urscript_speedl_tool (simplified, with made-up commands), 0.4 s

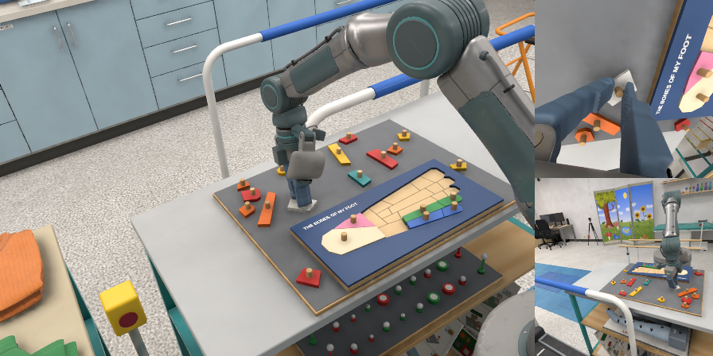R 9 673 848, 8 97 -22, 35 -23 -91, 16. Base. Camera 1508, -6 58 81, 99 11 0

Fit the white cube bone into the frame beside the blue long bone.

speedl(in_tool([-0.001, 0.000, -0.003, 0.00, 0.00, 0.00]), a=5)
rq_move(228)
set_base([0.000, 0.000, 0.000])
